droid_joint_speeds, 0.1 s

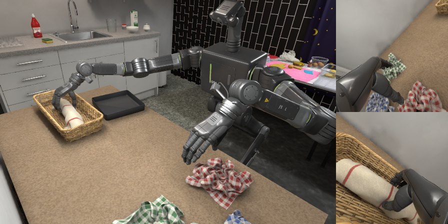R joints 82 36 -41 35 60 -53 -13, 748 -458 61, 16 0 -99, 99 0 16, 49, tips 17 5 124, 21 69 126, 4 69 126, -13 68 122, -28 63 110. L joints 88 57 -59 101 69 -75 28, 578 275 171, 8 -2 -100, -97 23 -8, 96, tips 15 12 123, 21 -101 126, 4 -106 125, -12 -107 122, -28 -105 102. Torso joints 194. Base. Camera 1006 583 603, -59 -64 -50, -75 66 4

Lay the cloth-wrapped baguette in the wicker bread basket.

[0.00, -0.04, -0.01, -0.09, -0.01, -0.02, -0.03, 0.64, 0.000, 0.000, 0.000, 0.000, 0.000, 0.000, 0.000, 0.000, 0.000, 0.000, 0.000, 0.000, 0.000, 0.000, 0.000, 0.00, 0.00, 0.00, 0.00, 0.00, 0.00, 0.00, 0.00, 0.000, 0.000, 0.000, 0.000, 0.000, 0.000, 0.000, 0.000, 0.000, 0.000, 0.000, 0.000, 0.000, 0.000, 0.000, 0.000, 0.000, 0.000, 0.00]
